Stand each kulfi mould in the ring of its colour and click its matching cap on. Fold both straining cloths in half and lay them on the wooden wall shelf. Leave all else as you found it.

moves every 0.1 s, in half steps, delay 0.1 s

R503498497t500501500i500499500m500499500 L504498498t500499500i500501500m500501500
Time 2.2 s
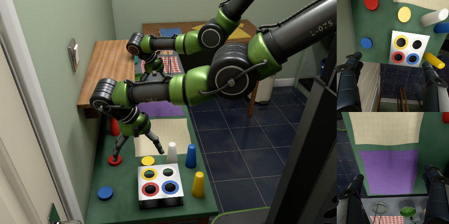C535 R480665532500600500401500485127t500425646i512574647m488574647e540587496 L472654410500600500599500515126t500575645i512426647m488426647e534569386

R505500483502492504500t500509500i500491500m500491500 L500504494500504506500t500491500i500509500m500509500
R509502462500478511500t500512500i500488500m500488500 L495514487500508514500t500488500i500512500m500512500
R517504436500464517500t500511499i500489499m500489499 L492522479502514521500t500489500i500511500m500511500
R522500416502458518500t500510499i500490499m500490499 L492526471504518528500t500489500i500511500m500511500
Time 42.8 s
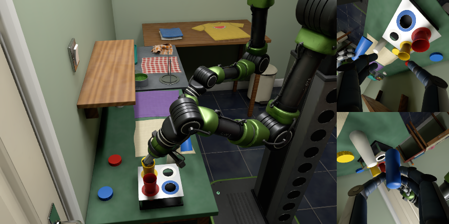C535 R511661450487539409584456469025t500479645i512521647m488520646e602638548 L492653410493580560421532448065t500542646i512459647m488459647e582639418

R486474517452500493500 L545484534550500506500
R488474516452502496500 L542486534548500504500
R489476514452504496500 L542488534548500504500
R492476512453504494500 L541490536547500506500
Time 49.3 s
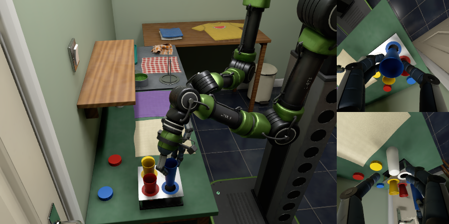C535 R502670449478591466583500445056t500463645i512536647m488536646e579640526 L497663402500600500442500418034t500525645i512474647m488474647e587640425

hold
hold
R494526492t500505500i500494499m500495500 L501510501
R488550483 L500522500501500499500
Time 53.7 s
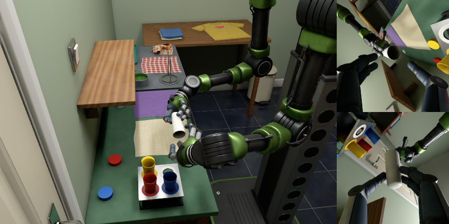C535 R503653456493482402581442505024t500479645i512521647m488520646e602639542 L507650425484526595432567471066t500542645i512459647m488460647e597640425

R507488501472502495500 L509502522546500510500
R507490498477500498500 L508504521540500507500
R504492498 L505502513527498504500
hold
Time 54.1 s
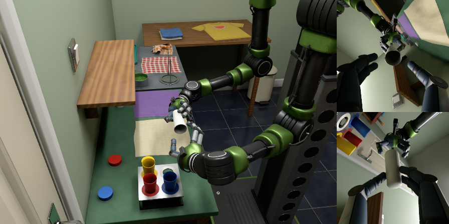C535 R504651456492468405580442513024t500479645i512521647m488520646e601639542 L508650428484501599429569487066t500542645i512459647m488460647e599640427

L501498501504500501500
hold
hold
L495500526497504500500t500496500i500504500m500504500
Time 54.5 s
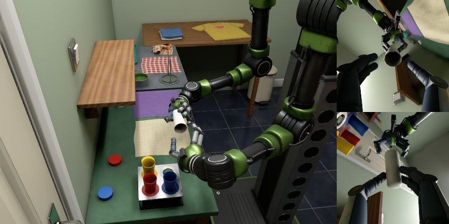C535 R504651456492468406580442513024t500479645i512521647m488520646e601639542 L508650428484499599428569489066t500542645i512459647m488460647e599640427

L489500550497506500500t500495500i500505500m500505500
L488500563497506500500t500495500i500505500m500505500
L492498555t500495500i500505500m500505500
L498498534t500495500i500505500m500505500
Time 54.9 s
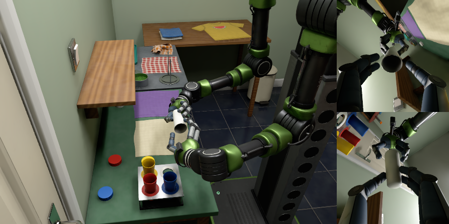C535 R504651456492468406580442513024t500479645i512521647m488520646e601639542 L506650437487500599428569490055t500536645i512464647m488465647e601640427

L500500517500500500500t500495500i500505500m500505500
L502500504t500495500i500505500m500505500
Lt500495500i500505500m500505500
Lt500495500i500505500m500505500
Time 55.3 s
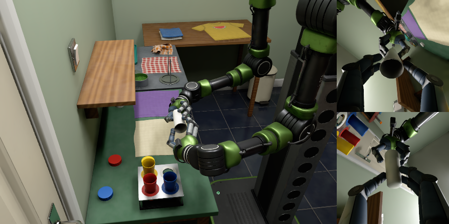C535 R504651456492468406580442513024t500479645i512521647m488520646e601639542 L506651439487500599428569490043t500530645i512470647m488471647e601640428

Lt500495500i500505500m500506500
Lt500495500i500505500m500506500
Lt500499500i500505500m500501500
Lt500497499i500502499m500503499
Lt500492498i500505498m500507498
Lt500488496i500508497m500510497
R503500503t500508498i500491498m500493498 Lt500491497i500507498m500508498
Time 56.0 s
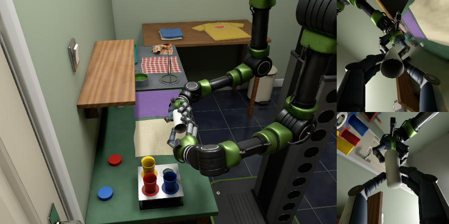C535 R504651456492468406580442513024t500479645i512521647m488520646e601639542 L506651439487500599428569490034t500526645i512475646m488474647e601640428

R503502511t500503499i500497499m500497499 L503498494t500491498m500508498
R503506520501500501500t500499500i500501500m500501500 L504498487497500500500
R499512524513498507500t500498500i500502500m500502500 L502498480484500499500t500491498i500508499m500509498
R495520520526494513500t500497500i500504500m500504500 L498498476470500497500t500489497i500509498m500510497
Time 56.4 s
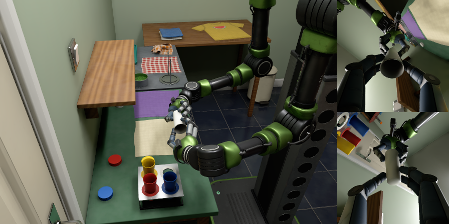C535 R504652459493471404582443511028t500478645i512522647m488521646e602639542 L506651437487505599428569487034t500525645i512475647m488474647e601640427

R486526515534490519500t500496500i500505500m500505500 L494498475459500494500
R482530508539488520500t500488500i500512500m500512500 L491500475453500494500
R476534502542488520500t500482500i500517499m500518500 L489502473452500493500
R472538498543488521500 L488504475450500494500
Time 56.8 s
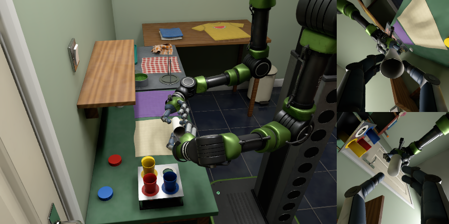C535 R501657460501491400587450506050t500466645i512533647m488532647e598639539 L504651433488529595431566471034t500525645i512475647m488475647e598640426

R469540492543488521500t500491500i500509500m500510500 L488506475450500494500
R466542487543488521500t500496500 L488508475452500496500
R464544483543488519500 L485508475453500494500
R461546480543490519500 L487510476453500494500
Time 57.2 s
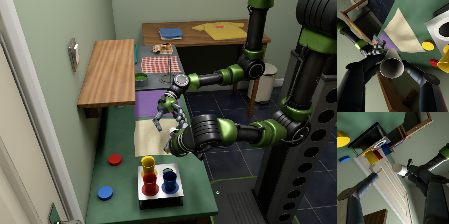C535 R495667457509520402592462500068t500457645i512542647m488542647e590640537 L501654427489558581433556451034t500525645i512475647m488475647e594640424

R460546478543490519500 L487510479452500493500
R460546476543488521500 L488510481452500493500
R460544473543488521500 L487510482450500494500
R461546471543488521500 L487512485452500496500
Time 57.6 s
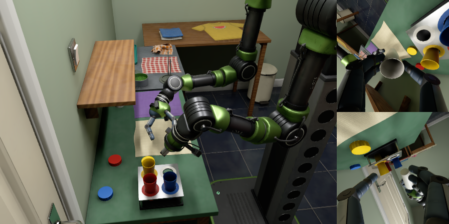C535 R488674454511542410596472499068t500457645i512542647m488542647e580640534 L499656424492577563435544438034t500525645i512475647m488475647e591640424

R460544470543490521500 L488512486452500496500
R462542470543490521500 L488514489453500494500
R464540471543488519500 L491512492453500494500
R468538473543488519500 L491512495453500494500
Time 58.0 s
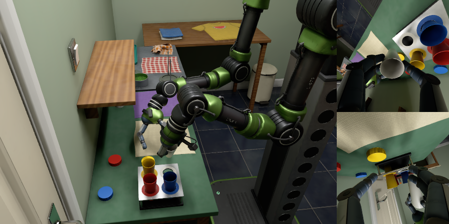C535 R481683449510565425599484500068t500457645i512542647m488542647e571639528 L497659421495592539436527428034t500525645i512475647m488475647e589640424

R471534475542488520500 L494512494450500494500
R475528477542488520500 L493512496450500494500
R480522481542488520500 L496512499453500494500
R484514485537490519500 L497510500457500495500
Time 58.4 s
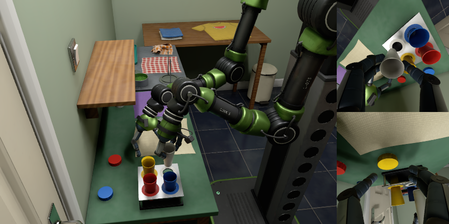C535 R476689445507583444600495505068t500457645i512542647m488542647e564637522 L496662419498599511436507423034t500525645i512475647m488475647e587640426

R491508492526494513500 L499508501472500498500
L500502500
hold
hold
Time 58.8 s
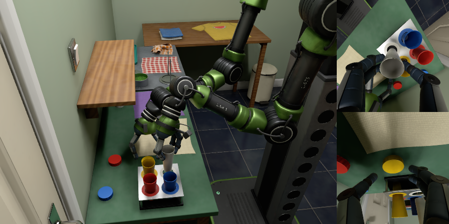C535 R475690444503589454600500507068t500457645i512542647m488542647e562636520 L495663419499600498436498423034t500525645i512475647m488475647e587640427

hold
R503512497513498501500t500504500i500496500m500496500 L501510501500498497500
R503524494527498501500t500505500i500495500m500495500 L501522501
R501532493537498502500t500505500i500495500m500495500 L501538499t500490497i500508498m500508498
R501530496538500503500t500505500i500495500m500495500 L501550499i500507498
